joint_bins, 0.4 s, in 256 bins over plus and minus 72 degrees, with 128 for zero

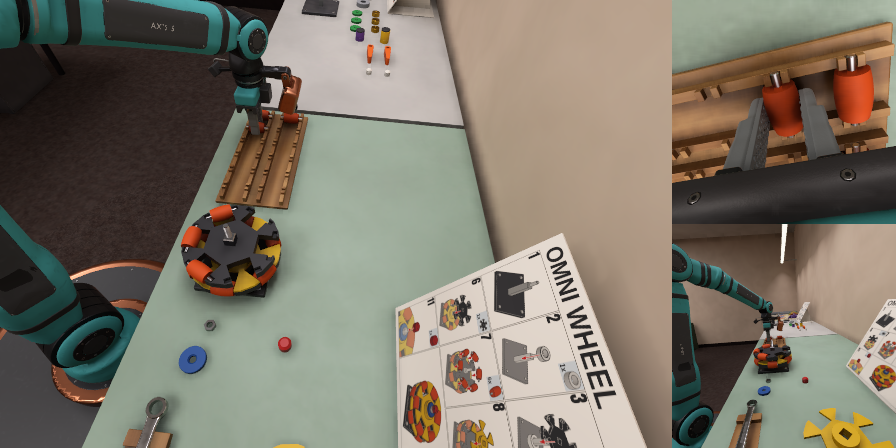R joints -54 1 113 0 66 58, 402 463 30, 0 0 -100, 7 100 0, 26. Camera 590 -260 581, 3 60 -80, 100 2 5

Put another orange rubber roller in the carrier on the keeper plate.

128 128 127 128 130 128 0
